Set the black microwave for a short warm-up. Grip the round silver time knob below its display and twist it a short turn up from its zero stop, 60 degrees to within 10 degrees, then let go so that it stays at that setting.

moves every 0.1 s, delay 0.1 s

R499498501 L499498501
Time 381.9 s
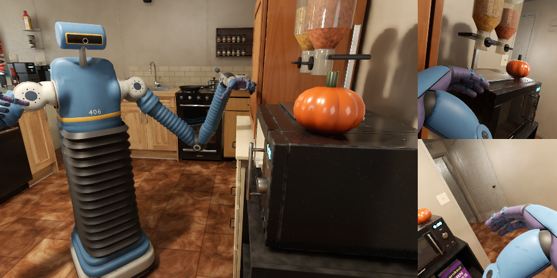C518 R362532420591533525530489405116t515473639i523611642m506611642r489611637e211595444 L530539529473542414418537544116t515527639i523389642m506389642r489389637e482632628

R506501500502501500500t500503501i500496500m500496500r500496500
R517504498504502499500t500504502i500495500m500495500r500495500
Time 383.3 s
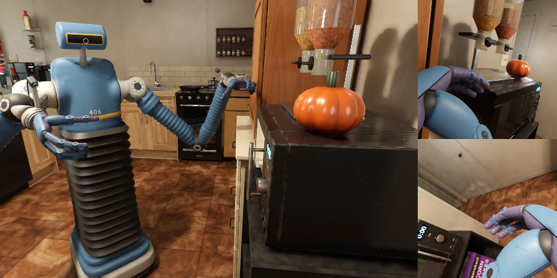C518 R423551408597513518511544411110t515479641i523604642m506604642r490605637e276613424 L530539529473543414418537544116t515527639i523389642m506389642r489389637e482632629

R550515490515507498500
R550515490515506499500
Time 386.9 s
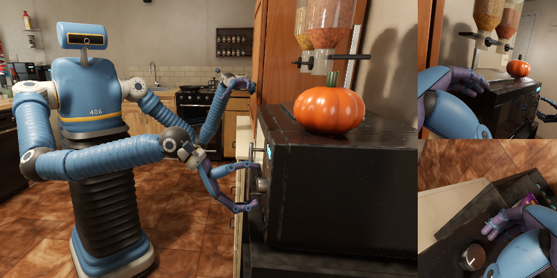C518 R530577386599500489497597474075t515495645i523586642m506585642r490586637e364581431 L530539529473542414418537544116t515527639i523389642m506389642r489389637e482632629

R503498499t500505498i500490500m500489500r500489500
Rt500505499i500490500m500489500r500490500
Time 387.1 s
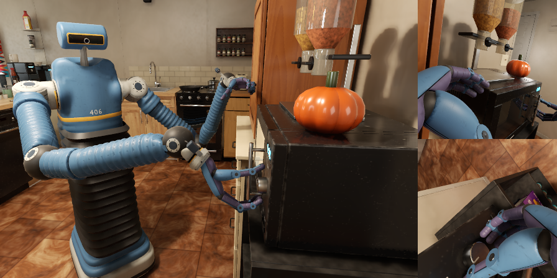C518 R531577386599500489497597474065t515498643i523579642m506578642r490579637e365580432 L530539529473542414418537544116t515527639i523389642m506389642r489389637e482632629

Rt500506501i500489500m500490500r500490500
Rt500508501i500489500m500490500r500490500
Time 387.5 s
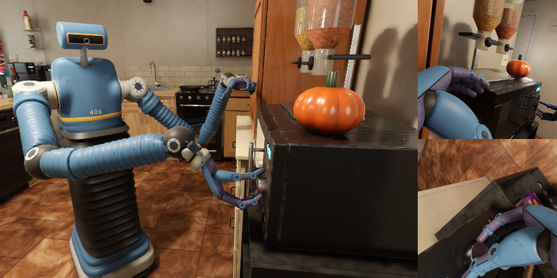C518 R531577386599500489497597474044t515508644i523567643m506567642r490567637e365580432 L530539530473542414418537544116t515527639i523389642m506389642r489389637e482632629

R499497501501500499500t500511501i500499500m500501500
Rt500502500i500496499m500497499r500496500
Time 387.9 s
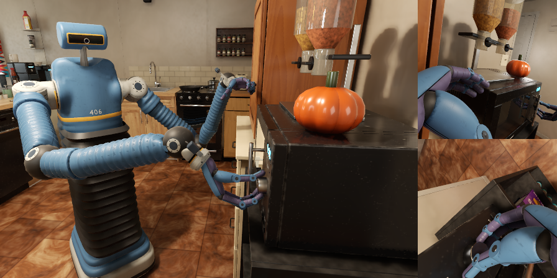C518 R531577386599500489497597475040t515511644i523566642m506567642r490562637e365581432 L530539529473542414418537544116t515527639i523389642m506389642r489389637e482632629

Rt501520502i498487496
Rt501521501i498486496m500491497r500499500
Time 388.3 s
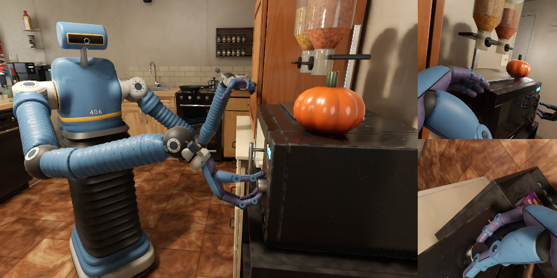C518 R531577386599500489497597475038t515513645i523565642m506566642r490560637e365580432 L530539529473542414418537544116t515527639i523389642m506389642r489389637e482632629

R499498500513500498500
R499498500522500497500
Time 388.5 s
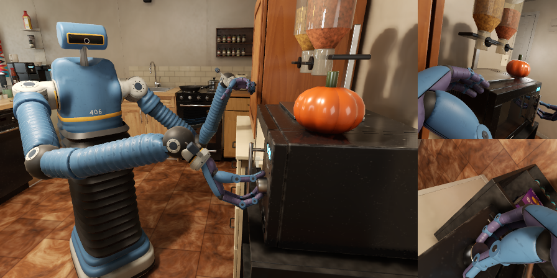C518 R531577386599500489498598480038t514513644i523565642m506566642r490559637e365580432 L530539529473542414418537544116t515527639i523389642m506389642r489389637e482632629

R499498500531500496500
R499498500537500495500
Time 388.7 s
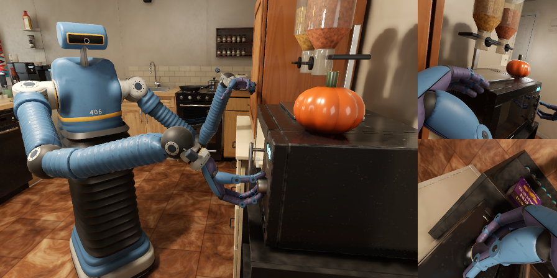C518 R531577386599500488500600505038t514513644i523565642m506566642r490559637e368581434 L530539529473542414418537544116t515527639i523389642m506389642r489389637e482632629

R499497500540500495500
R499497500538500495500
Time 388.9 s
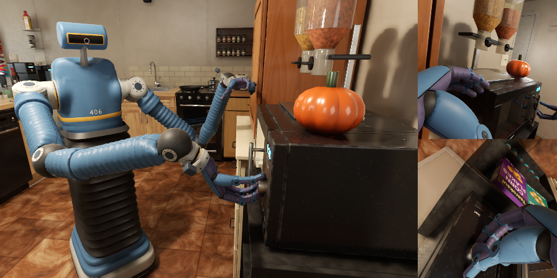C518 R531577386599500488504594533038t514513644i523565642m506566642r490559637e370580436 L530539529473542414418537544116t515527639i523389642m506389642r489389637e482632629

R499497500533500496500
R499497500526500496500
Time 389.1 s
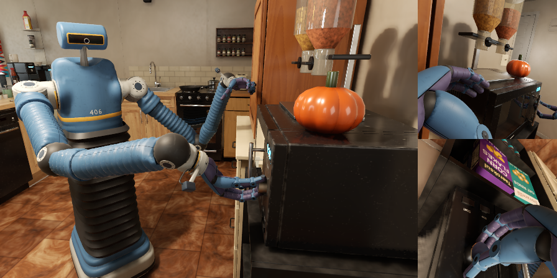C518 R531577386599500488506583555038t514513644i523565642m506566642r490558637e373580438 L530539529473542414418537544116t515527639i523389642m506389642r489389637e482632629

R499497500520500497500t503520501
R499497500513500498500
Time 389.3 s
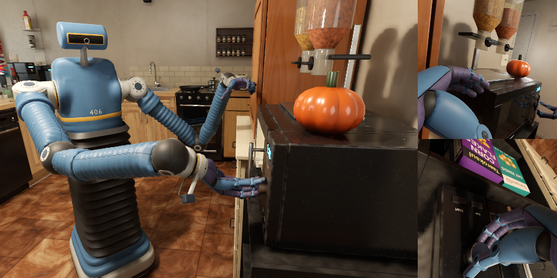C518 R531577386599500489507575565038t515513644i523566642m506566642r490558637e374579438 L530539529473542414418537544116t515527639i523389642m506389642r489389637e482632629

hold
hold
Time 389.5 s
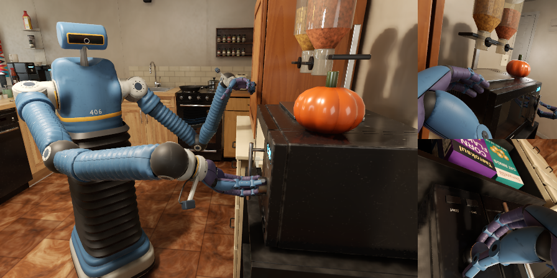C518 R531577386599500489508570571038t516513644i523566643m506566642r490558637e375579439 L530539530473542414418537544116t515527639i523389642m506389642r489389637e482632629

hold
R498497500t501512501i499491497m500494498
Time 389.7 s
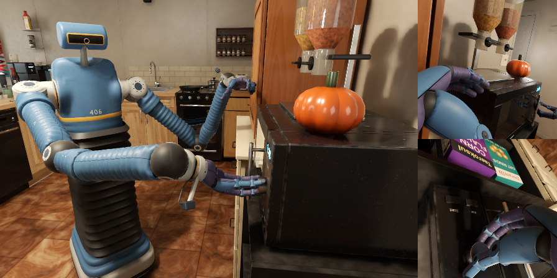C518 R531577386599500489508570571038t516513644i523566643m506566642r490558637e375579439 L530539530473542414418537544116t515527639i523389642m506389642r489389637e482632629

R497497500t500502500i500498500m500499500
Rt500499500i500501500m500501500r500501500
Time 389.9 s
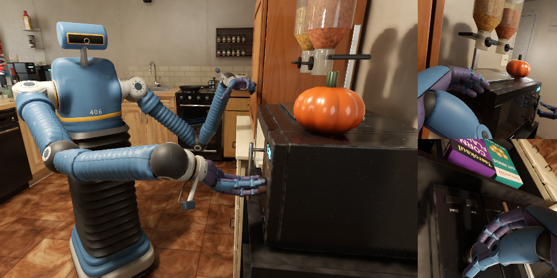C518 R531577386599500489508570571039t516513644i523566643m506566642r490558637e375579439 L530539529473542414418537544116t515527639i523389642m506389642r489389637e482632629

hold
Rt500499500i500500499m500500499r500502500
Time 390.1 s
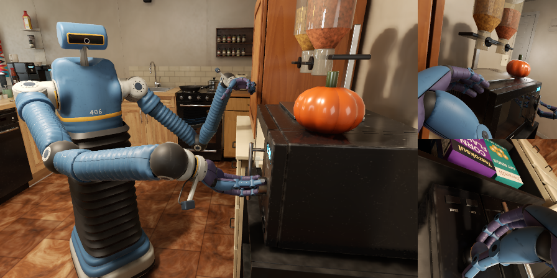C518 R531577386599500489508570571042t516511644i523568643m506568643r490559637e375579439 L530539530473542414418537544116t515527639i523389642m506389642r489389637e482632629

R497498501t500499500i499500500m500501500r500502500
R492498501t500496500i499503500m500504500r500504500
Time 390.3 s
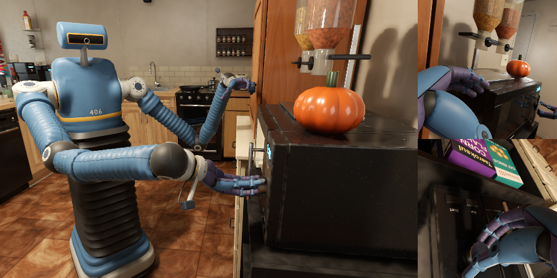C518 R531577386599500489508570571042t516511644i524568643m506568642r490560637e375579439 L530539530473542414418537544116t515527639i523389642m506389642r489389637e482632629

R485498501t500492499i499511500m500509500r500510500
R471498503t499490498i500512499m500511499r500516500
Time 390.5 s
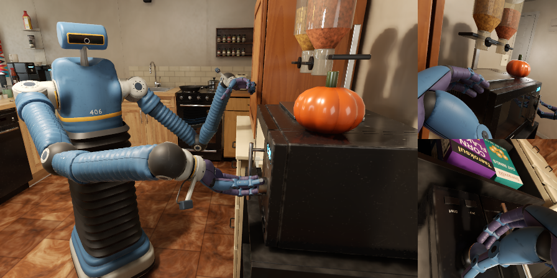C518 R528577386599500488508570571051t516507644i522573643m506573643r490565637e372582438 L530539529473542414418537544116t515527639i523389642m506389642r489389637e482632629

R458498506t499490498i500511500m500511500r500518500
R449498506t500491498i501509500m500509500r500515500
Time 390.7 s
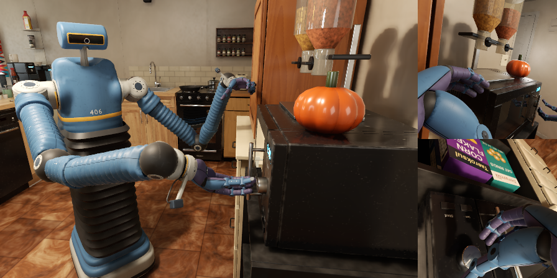C518 R520577387599500488508570571066t515500643i523581642m506581642r490578638e363590435 L530539529473542414418537544116t515527639i523389642m506389642r489389637e482632629

R449497506t500495499r500510500
R457498505i500502500 L499498500
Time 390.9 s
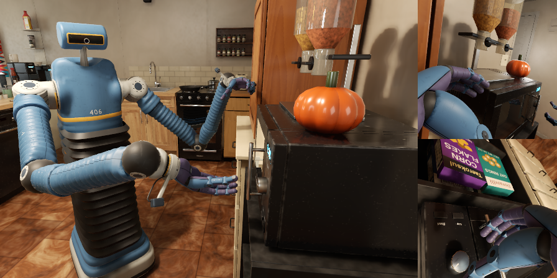C518 R512577388599500488508570571074t515496642i523585643m506585642r490584638e358594433 L530539529473542414418537544116t515527639i523389642m506389642r489389637e482632629

R469498504t500501500
R483498503t500501500
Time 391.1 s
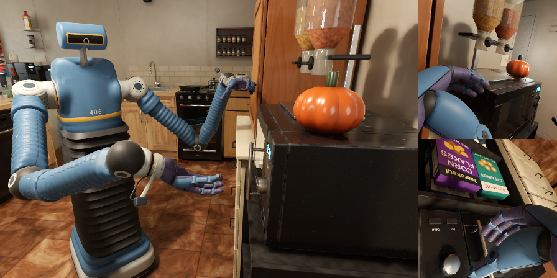C518 R504577389599500488508570571076t515496642i523586643m506586642r490587638e349599430 L530539530473542414418537544116t515527639i523389642m506389642r489389637e482632629

hold
hold
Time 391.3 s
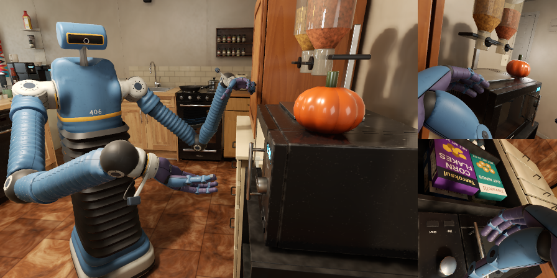C518 R501577390599500488508570571074t515497642i523586643m506586642r490587638e346601430 L530539529473542414418537544116t515527639i523389642m506389642r489389637e482632629

hold
hold
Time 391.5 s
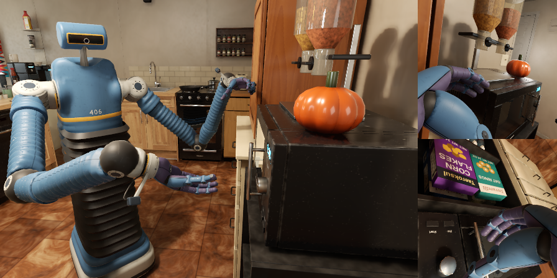C518 R501577389599500488508570571074t515497642i523586643m506586642r490587638e346602430 L530539529473542414418537544116t515527639i523389642m506389642r489389637e482632629

hold
R498498500
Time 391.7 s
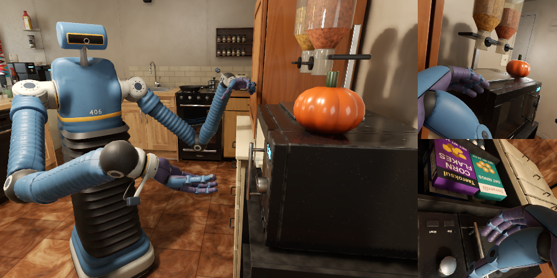C518 R501577389599500488508570571074t515497642i523586643m506586642r490587638e346602430 L530539529473542414418537544116t515527639i523389642m506389642r489389637e482632629

hold
R499498500
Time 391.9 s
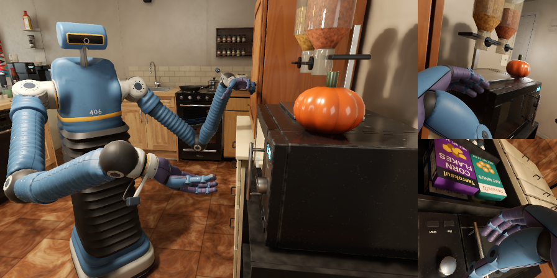C518 R501577389599500489508570571074t515497642i523586643m506586642r490587638e346602430 L530539529473542414418537544116t515527639i523389642m506389642r489389637e482632629

hold
hold
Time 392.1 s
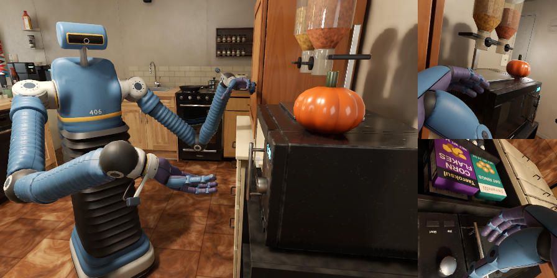C518 R501577389599500489508570571074t515497642i523586643m506586642r490587638e346601430 L530539529473542414418537544116t515527639i523389642m506389642r489389637e482632629

hold
hold
